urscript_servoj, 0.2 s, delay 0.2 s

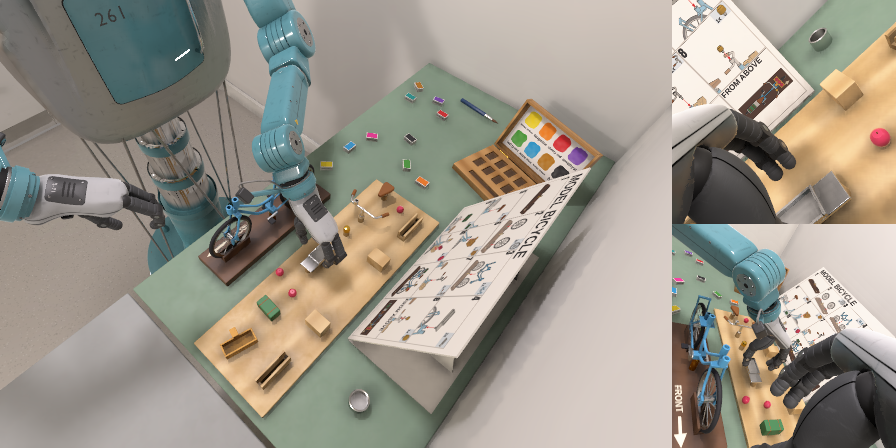R joints 8 50 -3 127 77 -72 -11, 372 -220 233, -2 23 -97, 67 73 16, 44, tips 15 17 125, 24 77 126, 7 76 125. L joints 41 2 -56 70 2 -69 56, 534 6 53, 0 -1 -100, -100 0 0, 53, tips 15 -13 124, 24 -80 125, 7 -81 126. Torso joints 404. Base. Camera 797 -277 735, -34 43 -84, 74 67 5
servoj([0.1401, 0.8736, -0.0558, 2.2206, 1.3422, -1.2504, -0.1949]) # right
rq_move(138) # right
set_thumb([0.015, 0.017, 0.125]) # right
set_index([0.024, 0.077, 0.126]) # right
set_middle([0.007, 0.076, 0.125]) # right
servoj([0.7213, 0.0329, -0.9832, 1.2176, 0.0359, -1.1971, 0.9760]) # left
rq_move(114) # left
set_thumb([0.015, -0.013, 0.124]) # left
set_index([0.024, -0.080, 0.125]) # left
set_middle([0.007, -0.081, 0.126]) # left
set_torso([0.404])
set_base([0.000, 0.000, 0.0000])

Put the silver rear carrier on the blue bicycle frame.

rq_move(137) # right
set_thumb([0.016, 0.017, 0.125]) # right
set_index([0.024, 0.077, 0.125]) # right
servoj([0.7042, 0.0124, -0.9940, 1.1319, 0.0012, -1.1194, 0.9963]) # left
rq_move(157) # left
set_thumb([0.015, -0.020, 0.124]) # left
set_index([0.024, -0.072, 0.125]) # left
set_middle([0.007, -0.071, 0.126]) # left
set_base([0.000, 0.000, 0.0001])
